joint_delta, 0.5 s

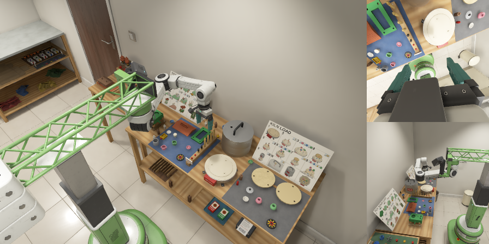R joints -32 87 79 116 -100 -94 -74, 648 -185 1167, -11 -13 -98, -17 -97 15, 94. Torso joints 525. Base. Camera -230 -868 2305, 51 50 -71, 67 -74 -4

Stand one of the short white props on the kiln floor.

R586520515489550461348500 B500500500
